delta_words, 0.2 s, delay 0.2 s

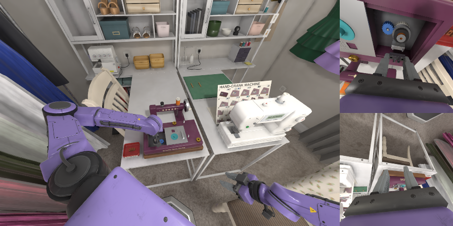R 262 597 127, -40 81 44, -74 0 -67, 40. L -95 605 401, -7 90 44, -99 0 -15, 39. Base. Camera 720, 0 74 68, 100 0 0

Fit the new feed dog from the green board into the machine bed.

R right 0 tipaway 0 L down 6 away 1 close 10 B500500500
